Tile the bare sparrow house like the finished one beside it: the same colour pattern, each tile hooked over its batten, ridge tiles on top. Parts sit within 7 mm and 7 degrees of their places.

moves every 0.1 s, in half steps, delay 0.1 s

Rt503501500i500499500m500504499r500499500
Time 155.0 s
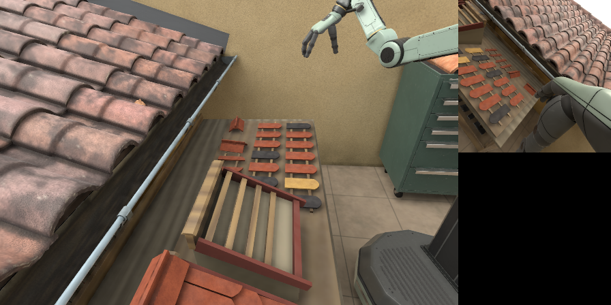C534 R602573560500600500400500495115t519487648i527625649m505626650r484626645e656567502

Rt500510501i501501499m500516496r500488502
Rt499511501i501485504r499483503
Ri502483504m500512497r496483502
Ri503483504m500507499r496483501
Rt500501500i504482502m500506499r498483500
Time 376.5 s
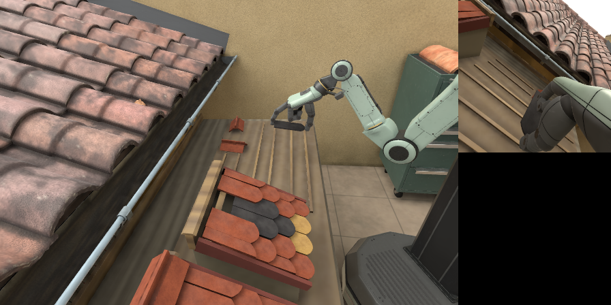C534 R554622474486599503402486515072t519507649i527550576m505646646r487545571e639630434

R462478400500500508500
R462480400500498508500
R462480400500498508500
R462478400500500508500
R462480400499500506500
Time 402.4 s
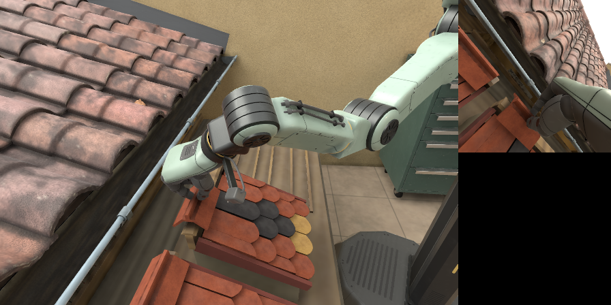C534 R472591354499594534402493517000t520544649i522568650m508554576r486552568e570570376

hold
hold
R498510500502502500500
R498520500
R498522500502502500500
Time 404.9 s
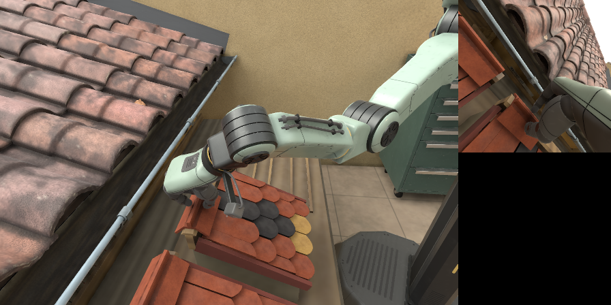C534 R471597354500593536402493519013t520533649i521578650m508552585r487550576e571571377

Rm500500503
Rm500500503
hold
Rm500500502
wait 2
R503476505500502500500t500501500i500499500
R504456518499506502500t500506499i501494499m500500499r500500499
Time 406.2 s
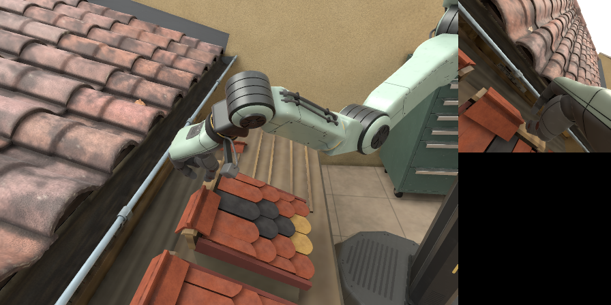C534 R474588370500595532405490530006t520538648i521574649m508552589r487549579e570577383

R513514610496530507500
R511516608496532507500
R511520608496534509500
R510524606494536510500
R512528604494536510500
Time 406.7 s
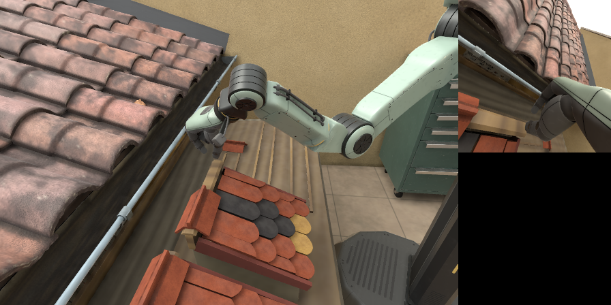C534 R477592399501596527419485556009t520536649i521576650m508552590r487548580e570589396

R511528602494536510500
R510528598494536510500
R510528596494536510500
R509530594494534510500
R509534594494534510500
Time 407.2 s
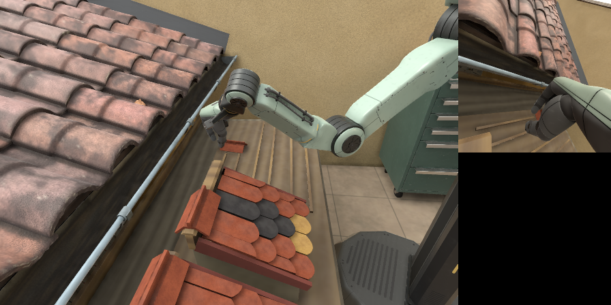C534 R481599426499598520444483581009t520536649i521576650m508552590r487548580e571596409

R509534594494536510500
R511534594494536510500
R511536594494534510500
R510540596494534510500
R510542598494534510500
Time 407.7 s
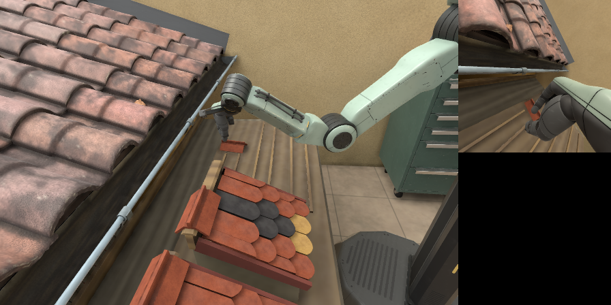C534 R484610455495599514479485597009t520536649i521576650m508552590r487548580e572601425

R512542598494534510500
R512544598494532510500
R510546596494530510500
R510548596494528510500
R511550594496526509500
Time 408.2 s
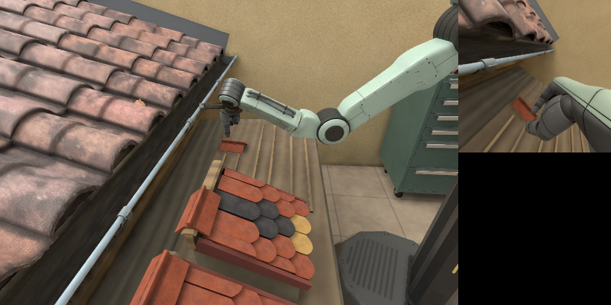C534 R487621479490599510508491599009t520536649i521576650m508552590r487548580e574602435

R511552594496524507500
R511556590497520507500
R509560584497518507500
R508562562499514504500
R505552538499508502500
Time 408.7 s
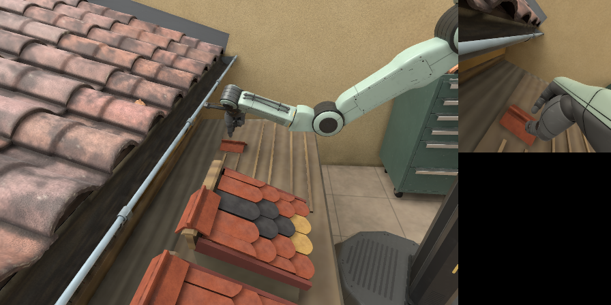C534 R490637504485599508529496596009t520536649i521576650m508552590r487548580e575601448

R501530514
R500508502
hold
hold
hold
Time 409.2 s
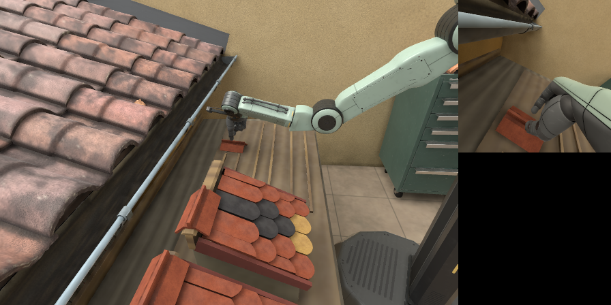C534 R491644509485598508533497594009t520536649i521576650m508552590r487548580e576601450

hold
R500514500
R498530500500502500500
R500536498
R498528499
R500516500
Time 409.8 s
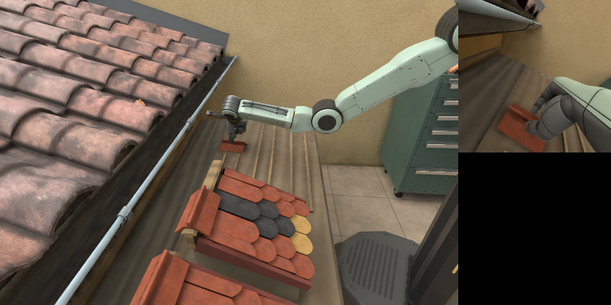C534 R490649509485598508533497594009t520536649i521576650m508552590r487548580e575601450

R500504500500500502500
hold
hold
R500500500t500505500i500498501
Rt500506500i500497501
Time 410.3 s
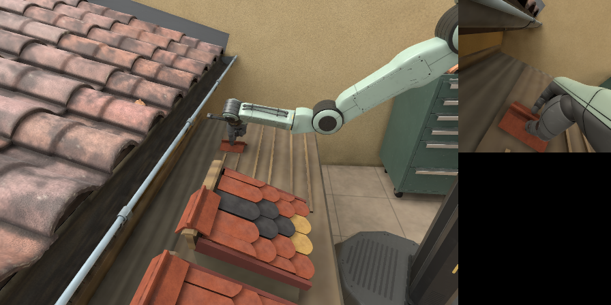C534 R490651509484598509533497594009t520536649i521576650m508552590r487548580e576601450

Rt500506500i501496500
Rt500505500i501493500
Rt500505500i501493500
Rt500500499
Rt500502499
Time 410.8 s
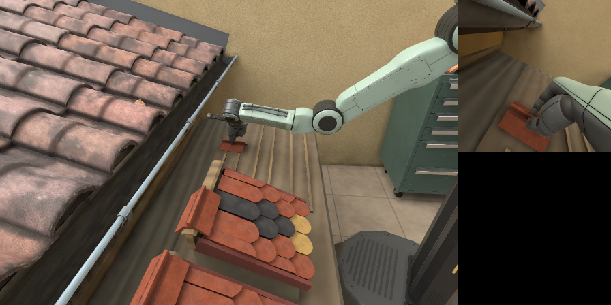C534 R490651508484598509533497594000t520543649i522569651m508552590r487548580e576601450

Rt500507498i501493498m500500498r500500499
Rt501512497i502489496m500499496r500500496
Rt501515496i502487495
Rt501515495m500500496r500500496
Ri502486495m500500496r500500497
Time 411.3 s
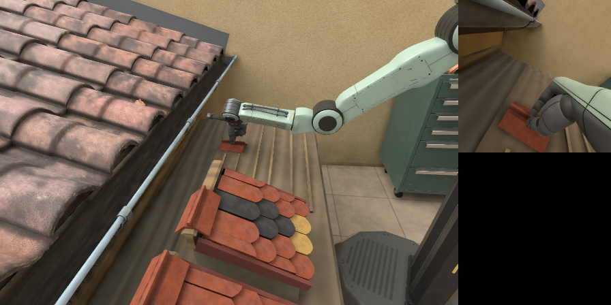C534 R490651508484598509534497594000t520543649i522568651m508552587r487548576e576601450

Rm500500496r500500497
Rm500500496r500500497
Rm500500496r500501497
hold
Rm500500496r500501497
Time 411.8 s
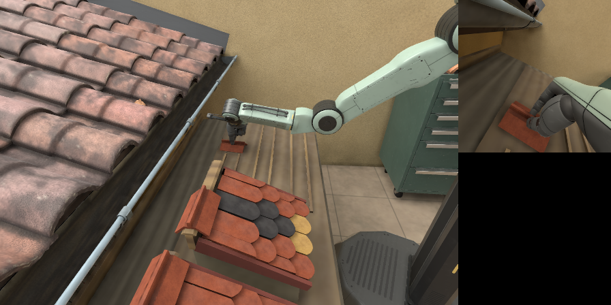C534 R490651509484598509534497594000t520543649i522568651m508552580r487549572e576601450

R500498500
R500492500m500501497r500501497
R500482500
R500474500
R500470500t503514496m500501499r500502499
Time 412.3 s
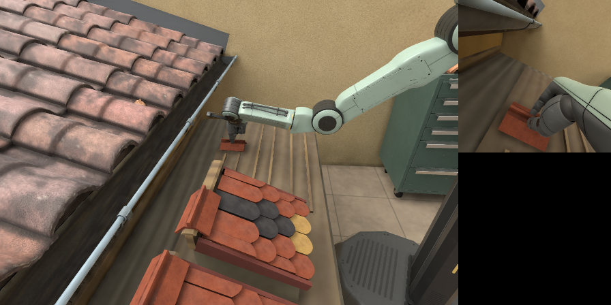C534 R490648509484598509533497594000t519544648i522568651m508553576r487550568e576601450

R500464500
R500468500
hold
hold
hold
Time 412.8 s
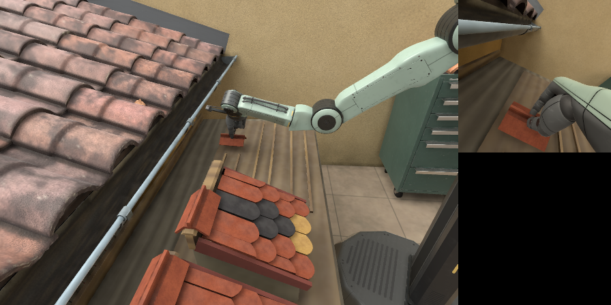C534 R490643509484598509533497594000t519544649i522568651m508554576r487552567e575601450

R501470487500496500500
R503440469500490500500
R502426446500484500500
R500426428500478498500
R496428419500474498500
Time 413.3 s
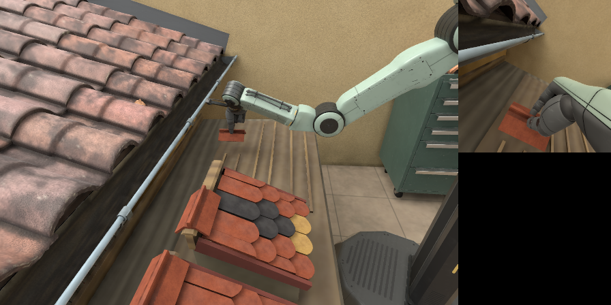C534 R490628498483598507522497597000t519544649i522568651m508554576r487552567e576603445

R493432415500470498500
R492436414500466500500
R492438412500462500500
R492444414500462498500
R493448415500462498500
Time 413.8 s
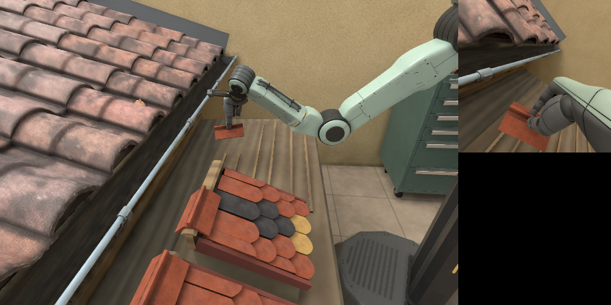C534 R488612476482598502493496600000t519544649i522568651m508554576r487552567e576605438

R492452420500462500500
R492454420500462500500
R492456422498462500500
R492458422498462500500
R492462422500462498500
